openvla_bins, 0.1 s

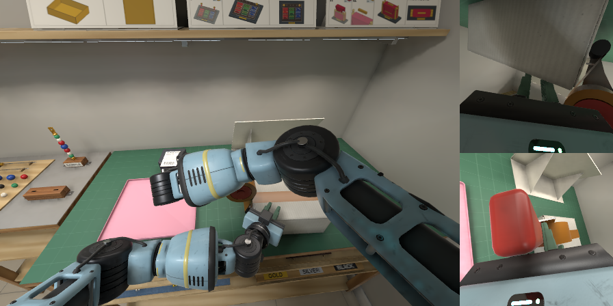R -39 90 578, 53 3 85, 70 -59 -41, 22. L 149 190 582, 52 -29 80, -84 -33 43, 20. Base. Camera 628, 0 -78 -62

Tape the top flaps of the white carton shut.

133 125 126 128 123 135 0 128 128 128 128 128 128 46 128 128 128
